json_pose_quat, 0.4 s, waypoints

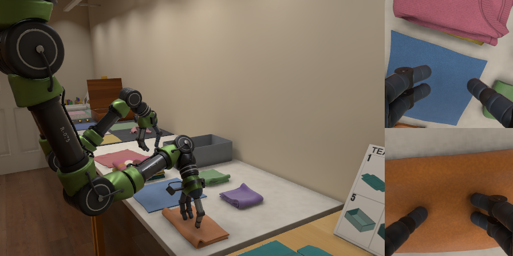R 509 -151 24, 0 -1 -100, 0 100 -1, 47, tips 0 -33 146, 12 32 147, -12 31 147. L 532 258 178, 7 0 -100, 96 27 7, 40, tips 0 29 145, 12 -28 147, -12 -28 147. Base. Camera 54 -1006 538, 47 86 -21, 88 -48 -3
{"right": {"position": [0.509, -0.151, 0.024], "rotation": [0.001, -0.001, -1.000, 0.003], "gripper": 0.047, "thumb": [0.000, -0.033, 0.146], "index": [0.012, 0.032, 0.147], "middle": [-0.012, 0.031, 0.147]}, "left": {"position": [0.532, 0.258, 0.178], "rotation": [0.028, 0.603, 0.797, 0.020], "gripper": 0.040, "thumb": [0.000, 0.029, 0.145], "index": [0.012, -0.028, 0.147], "middle": [-0.012, -0.028, 0.147]}, "base": [0.000, 0.000, 0.000]}

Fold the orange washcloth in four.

{"right": {"position": [0.509, -0.151, 0.016], "rotation": [0.001, 0.000, -1.000, 0.002], "gripper": 0.048, "thumb": [0.000, -0.034, 0.146], "middle": [-0.012, 0.032, 0.147]}, "left": {"position": [0.533, 0.259, 0.178], "rotation": [0.028, 0.602, 0.798, 0.022]}}
